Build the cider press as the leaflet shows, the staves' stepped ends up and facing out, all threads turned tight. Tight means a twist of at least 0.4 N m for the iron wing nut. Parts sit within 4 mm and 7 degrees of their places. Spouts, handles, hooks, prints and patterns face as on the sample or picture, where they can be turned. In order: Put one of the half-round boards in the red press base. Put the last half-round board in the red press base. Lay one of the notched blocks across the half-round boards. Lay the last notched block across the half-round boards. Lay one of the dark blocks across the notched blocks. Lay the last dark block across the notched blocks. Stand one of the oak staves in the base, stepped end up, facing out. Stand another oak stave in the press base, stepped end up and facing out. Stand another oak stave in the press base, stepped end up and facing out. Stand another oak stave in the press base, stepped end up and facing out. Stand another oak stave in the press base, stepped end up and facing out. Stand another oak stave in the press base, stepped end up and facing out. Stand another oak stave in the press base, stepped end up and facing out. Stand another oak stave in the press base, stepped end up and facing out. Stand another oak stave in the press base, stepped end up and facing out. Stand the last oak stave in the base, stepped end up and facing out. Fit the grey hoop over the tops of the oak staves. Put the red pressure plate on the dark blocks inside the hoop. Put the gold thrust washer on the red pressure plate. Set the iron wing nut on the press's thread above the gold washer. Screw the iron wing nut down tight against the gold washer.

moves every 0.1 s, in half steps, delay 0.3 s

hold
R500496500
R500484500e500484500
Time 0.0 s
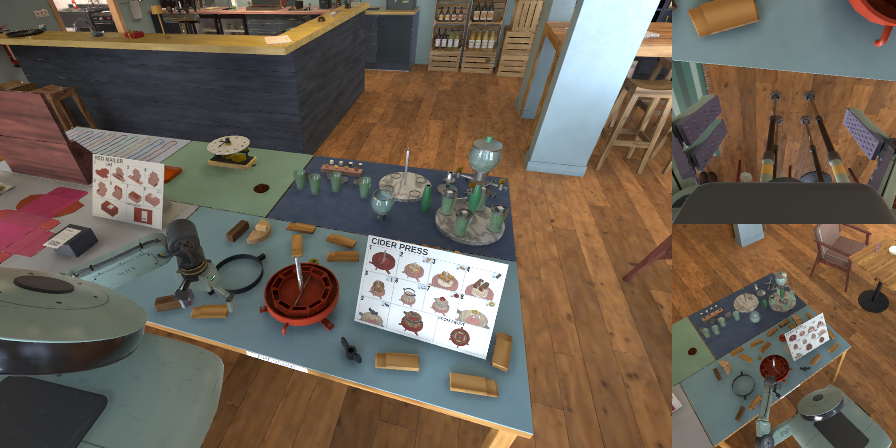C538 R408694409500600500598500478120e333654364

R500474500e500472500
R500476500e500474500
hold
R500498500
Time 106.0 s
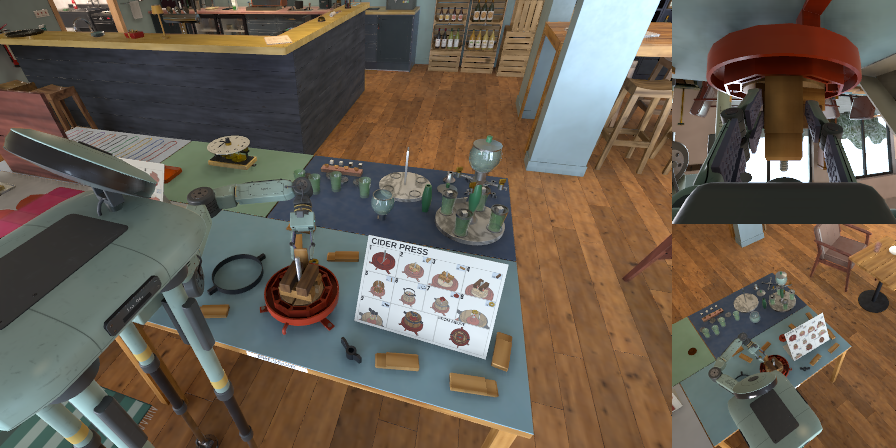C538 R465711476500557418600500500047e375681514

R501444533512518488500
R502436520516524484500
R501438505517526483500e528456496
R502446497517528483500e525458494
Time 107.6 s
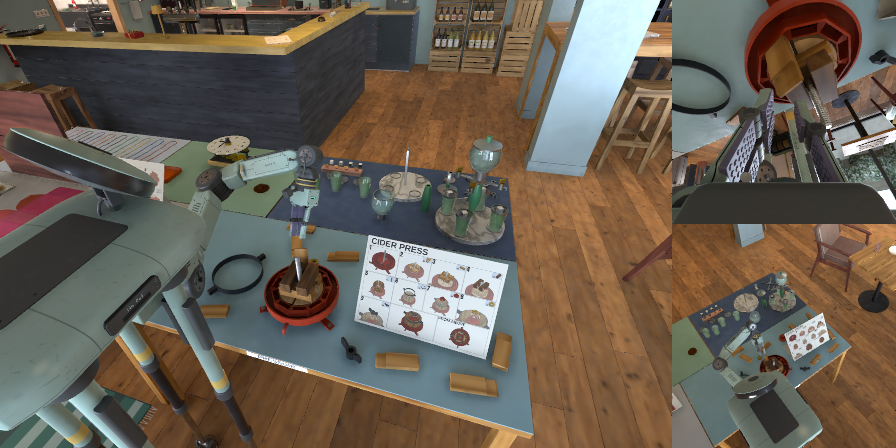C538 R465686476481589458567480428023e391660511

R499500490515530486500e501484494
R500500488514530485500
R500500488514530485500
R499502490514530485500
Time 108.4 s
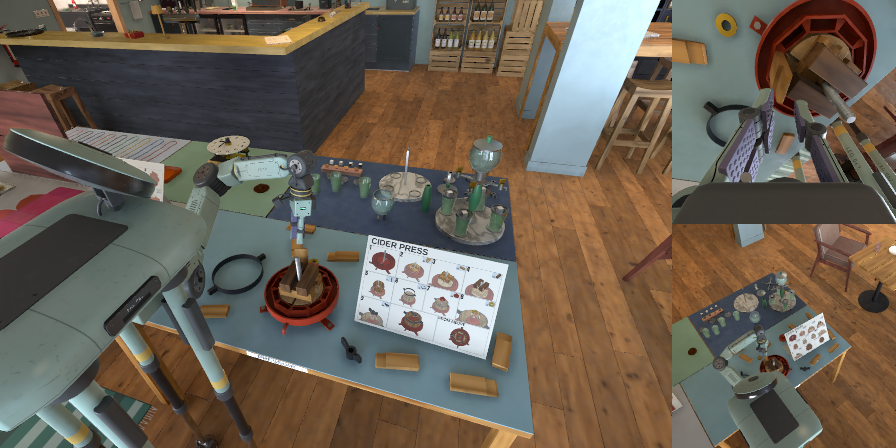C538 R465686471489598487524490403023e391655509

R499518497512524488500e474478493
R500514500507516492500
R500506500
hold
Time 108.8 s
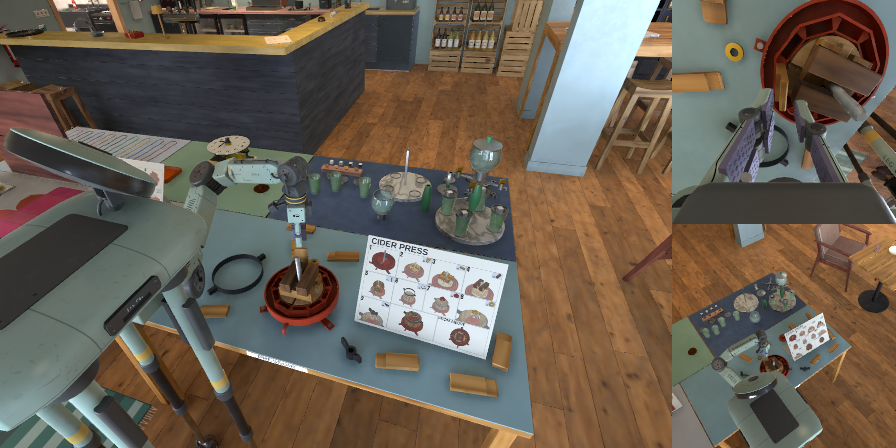C538 R465689470498600498503498400023e387652508

hold
R500500500
hold
R500500500501500498500
R499500502
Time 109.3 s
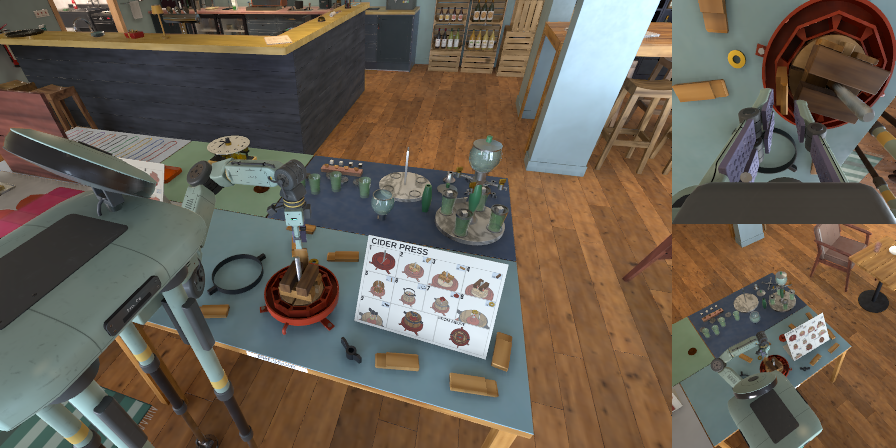C538 R465690470500600500500500400023e387652509

R499502502500500500500
hold
R500500500
hold
R500504500
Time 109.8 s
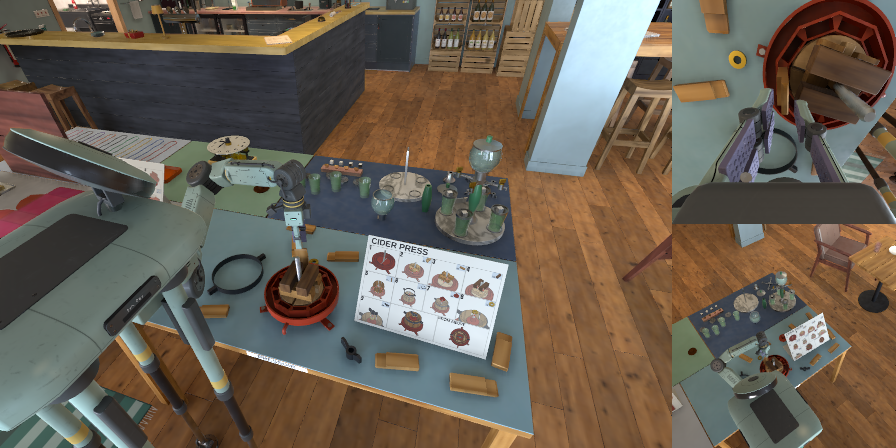C538 R465690470500600500500500400023e386653509

R500524500
R500542500
R500542500
R500528500
R500512500
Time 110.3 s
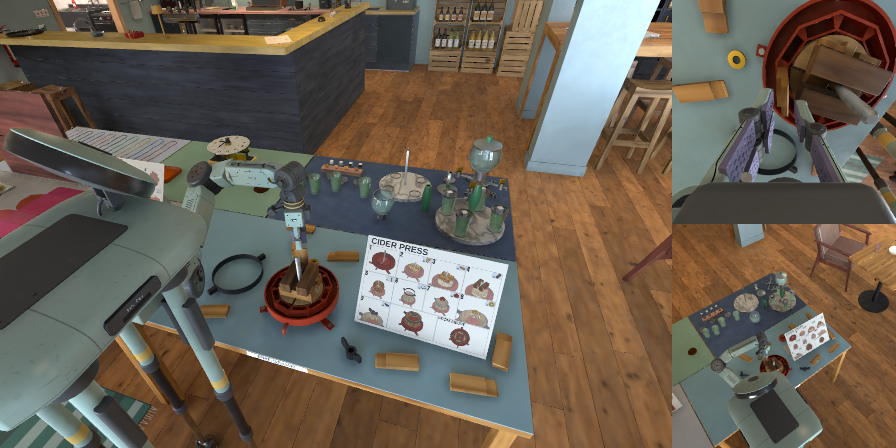C538 R465693470500600500500500400023e386655510

hold
hold
R500500500500500500478
R500502500
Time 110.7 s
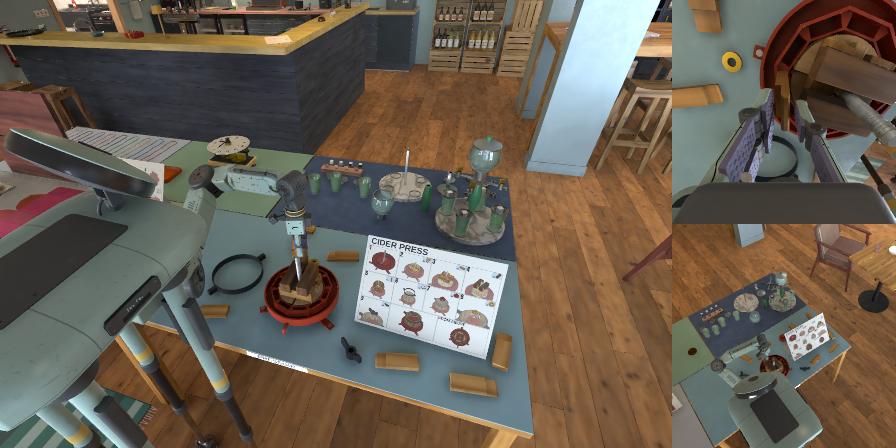C538 R465699470500600500500500400023e386657510

hold
hold
hold
hold
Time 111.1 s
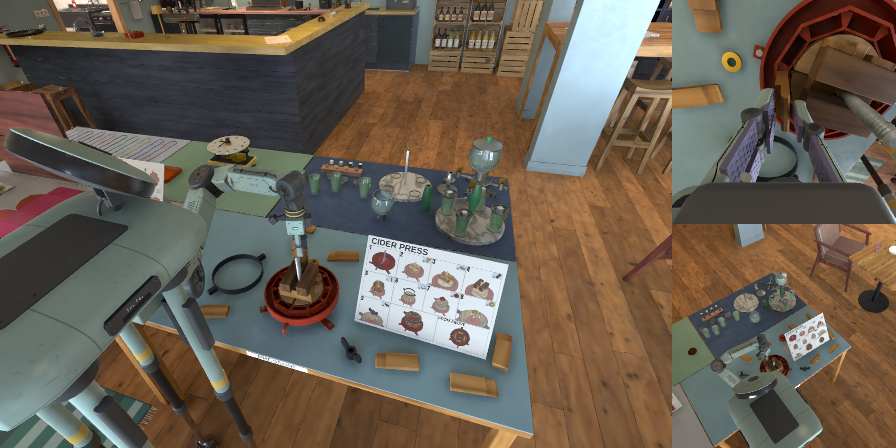C538 R465699470500600500500500400012e386657510

hold
hold
hold
hold
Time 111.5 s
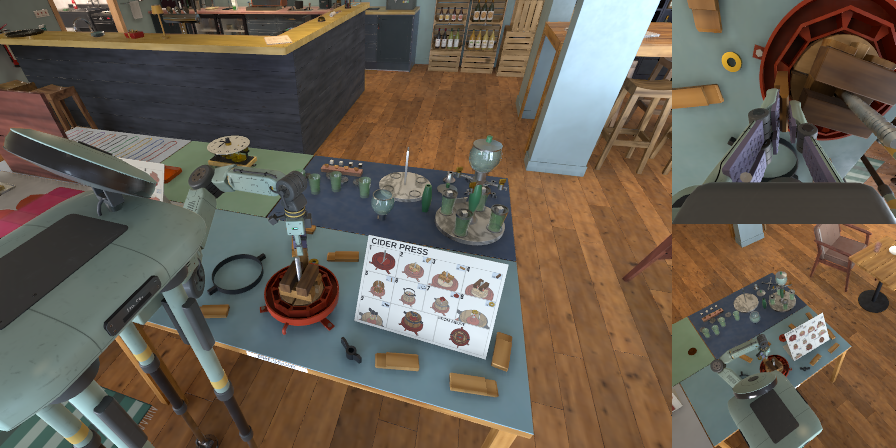C538 R465699470500600500500500400008e386657510

R500474500
R502450501500502500500e503474490
R508440502500510500500e511472490
R517442506501522498500e519482492
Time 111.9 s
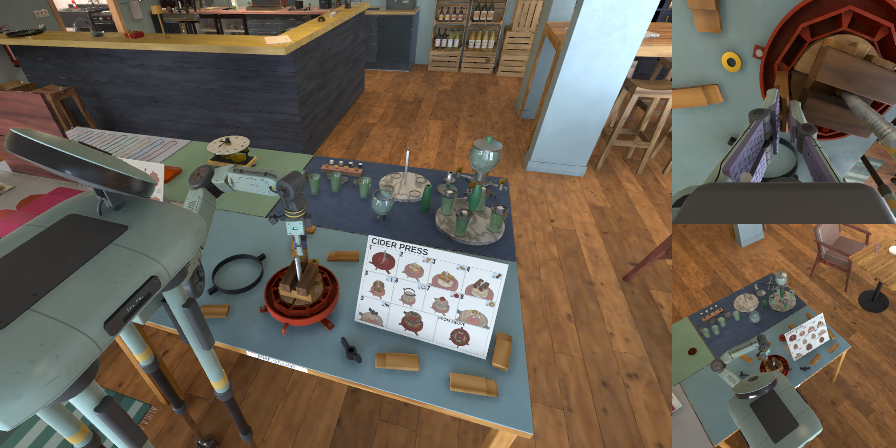C538 R465697470500600500500500400008e386656510

R528452508500530496500e528494496
R534464509500534496500e534500497
R536472503500534496500e536502498
R533476499500534496500e537502497
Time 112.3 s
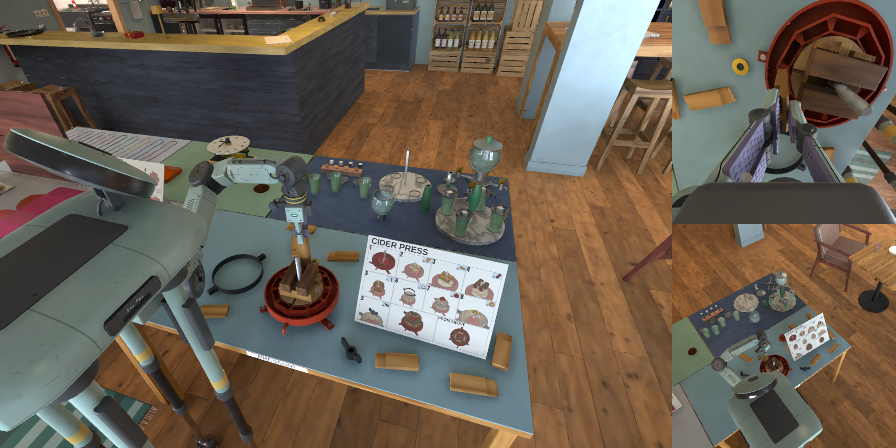C538 R468685471502600500486500401008e390652508

R533478496502536497500e535496493
R534480495502536497500e528486489
R531484491502534497500e520476486
R527486490502534497500e519482488
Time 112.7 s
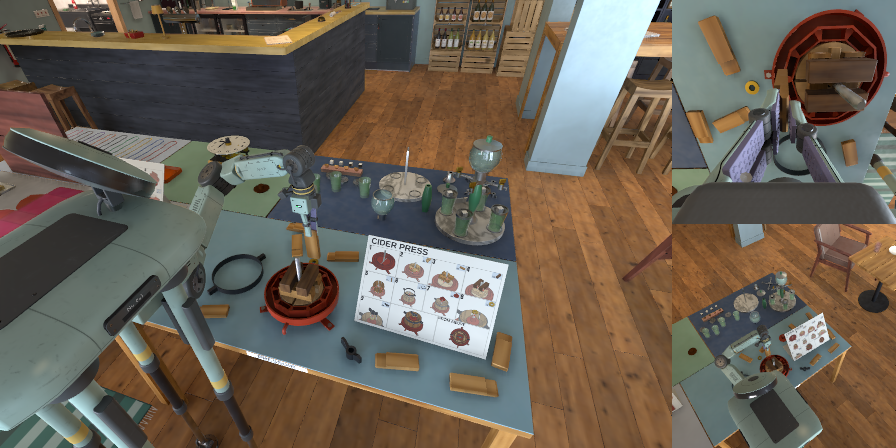C538 R476679471504600499460501408008e398652508

R527490486505536496500
R527494481505536496500
R522498476504534498500
R516504470503534499500
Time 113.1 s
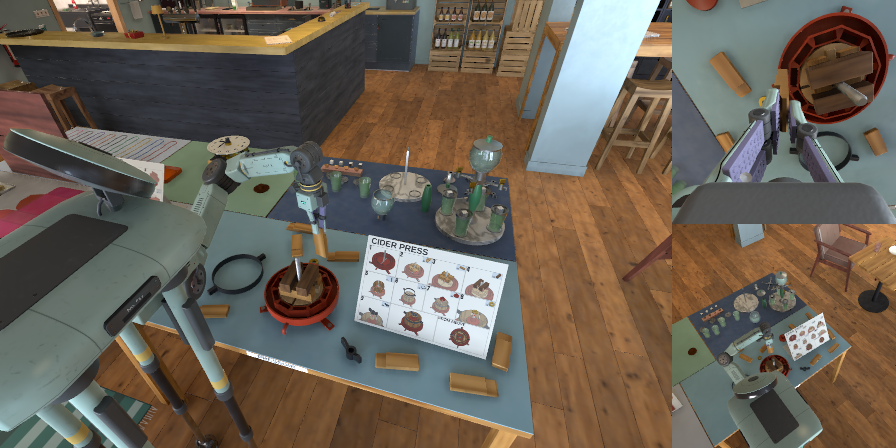C538 R482676469506600500437504422008e403649505

R508516467502534501500
R501528463502534501500e518516501
R496540465501536503500e514520504
R491546469501534505500e508510502
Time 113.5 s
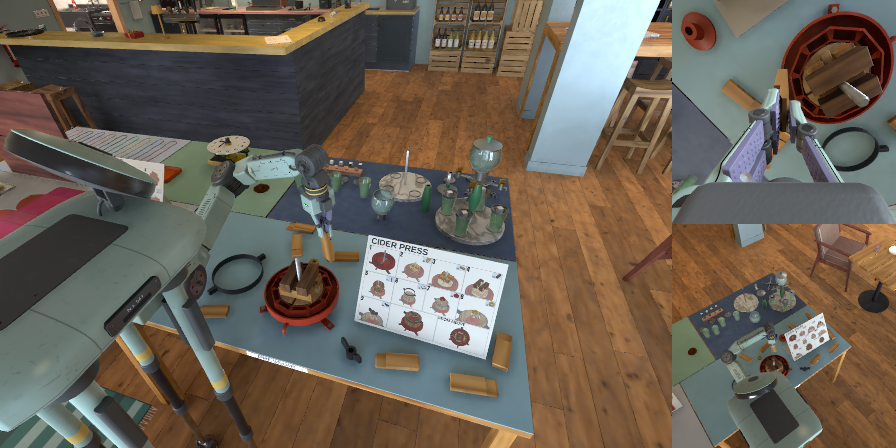C538 R486677463507600501419506442008e410652504

R491548480499528509500e500498500
R493542491499522509500
R498524496500512504500
hold
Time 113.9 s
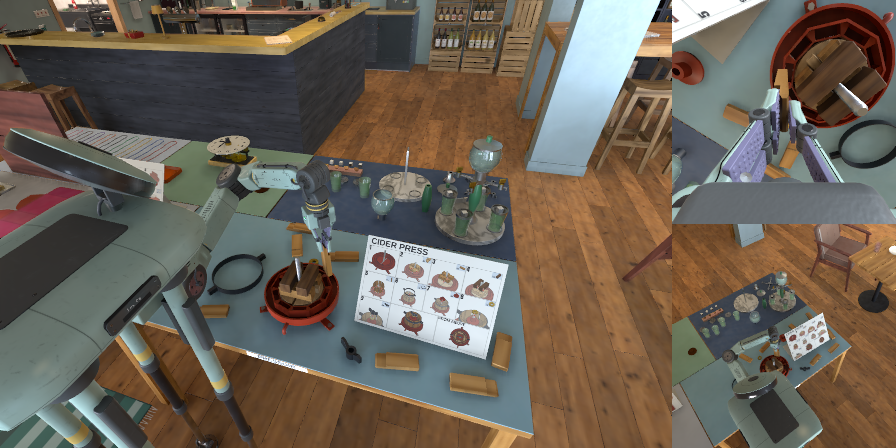C538 R485687456503600500407503464008e412653505

hold
R500498500500500500500
R499500502
R500506500
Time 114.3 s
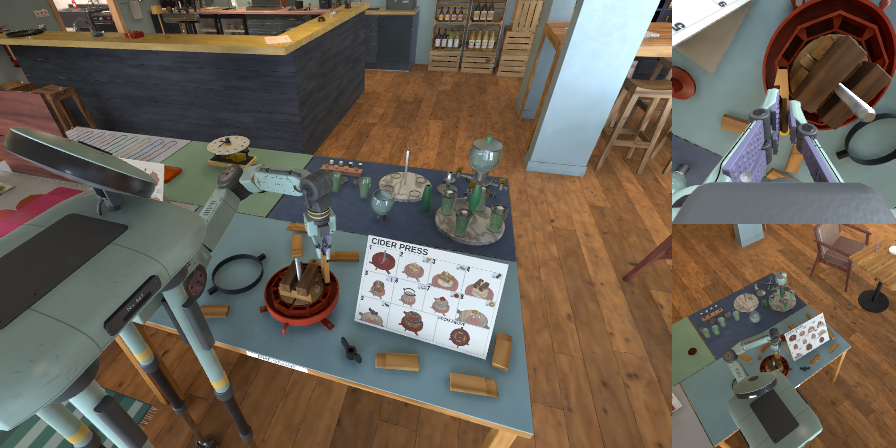C538 R484690456501600500405501469008e413655505

R500510500
R500514500e497502501
R500518500e496504502
R500522500e498508503
R500526500e497512505
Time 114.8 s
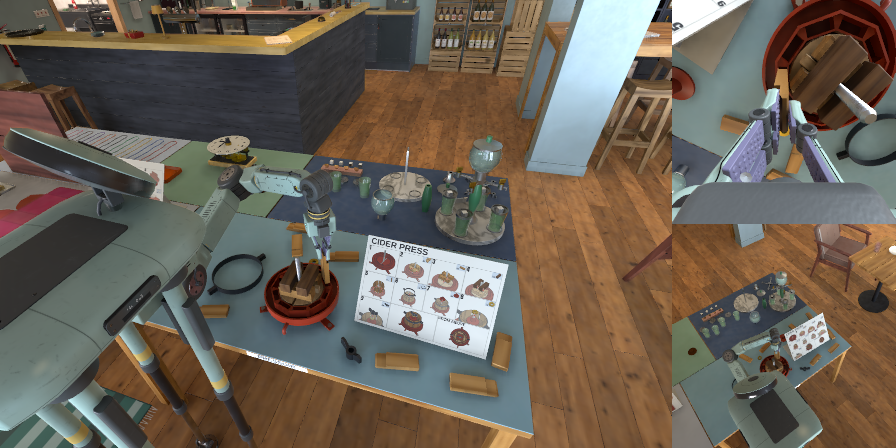C538 R484691456501600500405501469008e412655505

R500526500
R500524500
R500514500
hold
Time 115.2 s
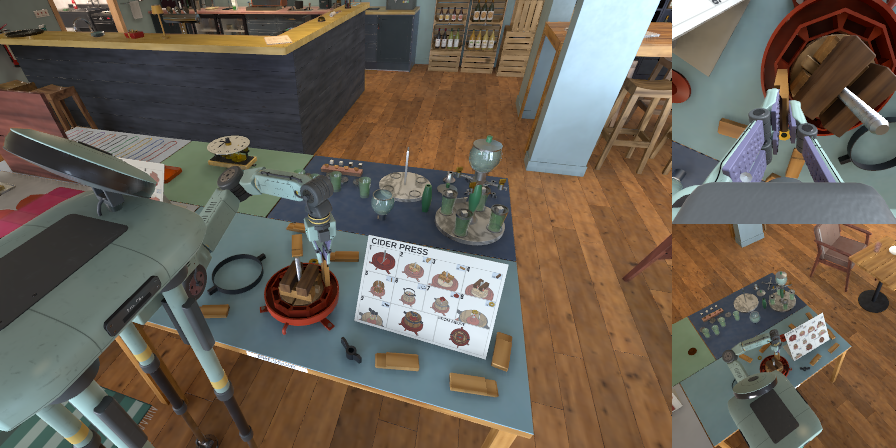C538 R484697456501600500405501469008e412658506

hold
R500500500500500500514
hold
hold
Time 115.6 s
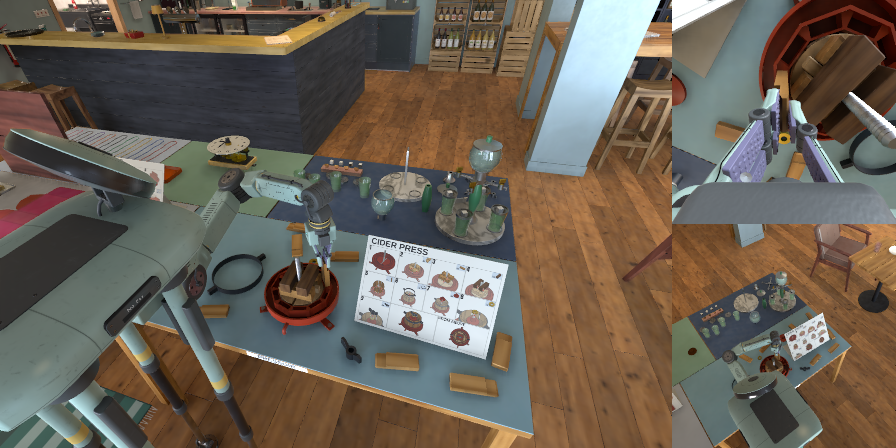C538 R484699456500600500405500469008e412659506

hold
hold
hold
R500486500
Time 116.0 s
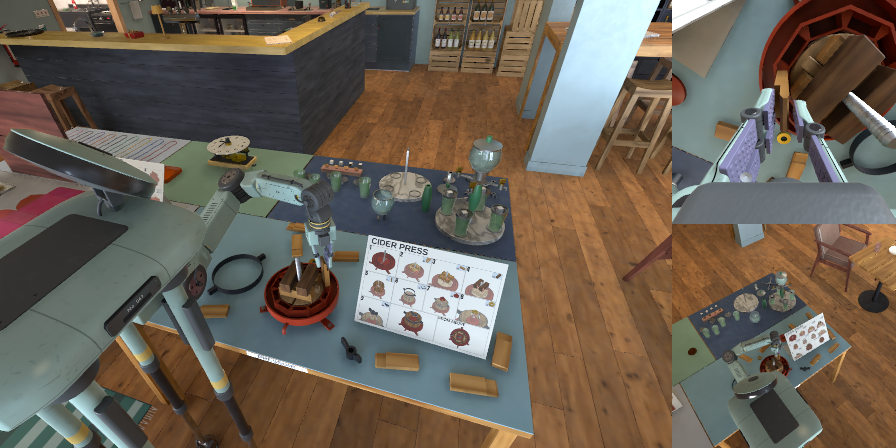C538 R484699456500600500405500469022e412659506

R500462500
R497448512498492496500
R493448531492480493500e464482506
R492462549490472489500
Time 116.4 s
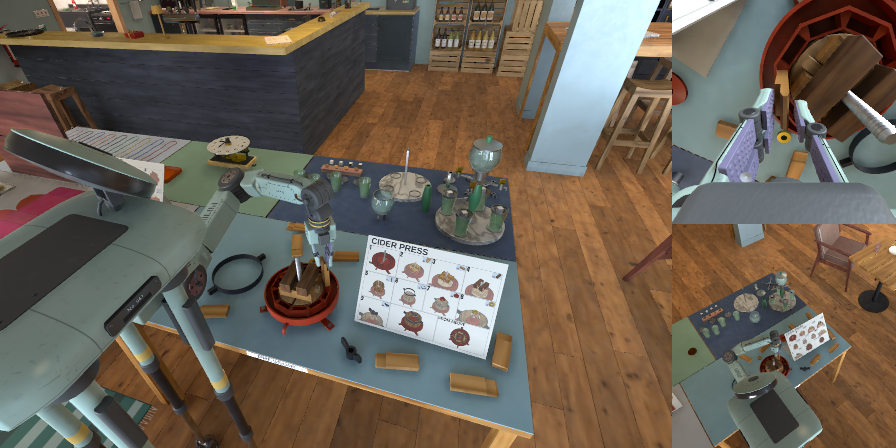C538 R484695456501600500405501469022e412657506

R493486559491468488500
R499508564491468488500
R506522564489468487500
R511532563490468485534e448536517
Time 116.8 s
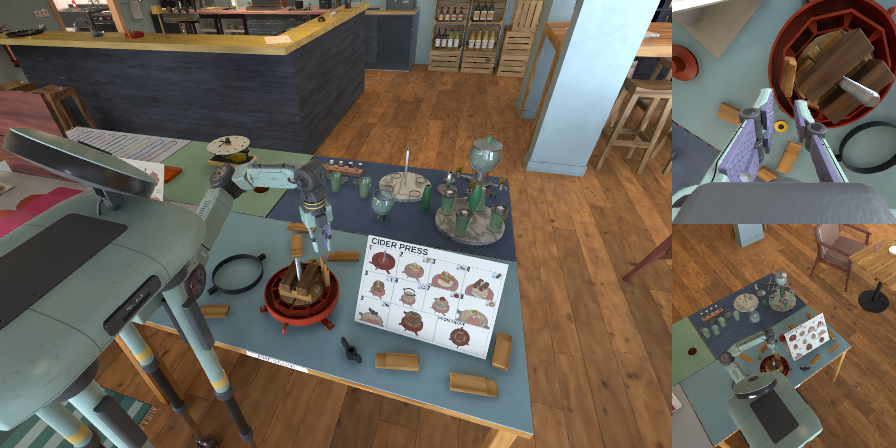C538 R483687467510599494414506449022e402656508

R515538556490470485500e452534513
R517542552490468485500
R518544548490468485500
R518546544490468485500
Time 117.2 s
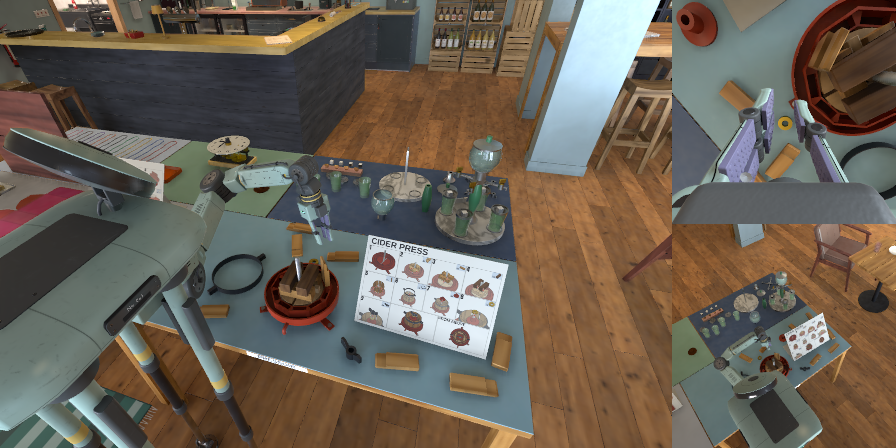C538 R485694479521597491428509431026e391664512

R519546542490468485500
R519548542490468485500
R519548539489470487500e470538503
R520548537489468487500
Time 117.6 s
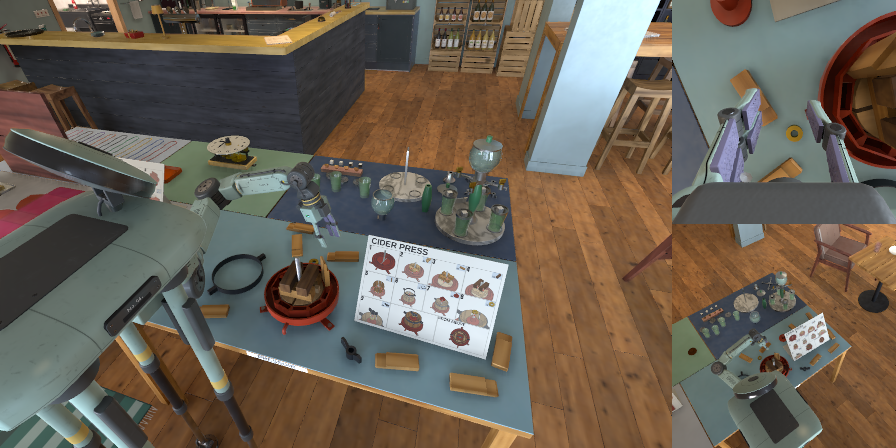C538 R489704489534593490448510415057e384675514

R518548536490468485500
R517550534489468484500
R516548531489470484500
R513544524489472487500
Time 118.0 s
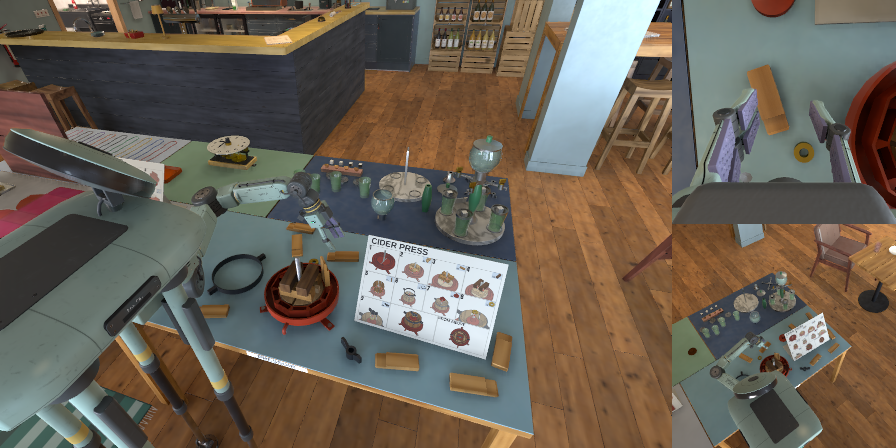C538 R493714497546589492471507405056e378684515

R506538513492476490500
R501524505495484492500
R501512503498492496500
hold
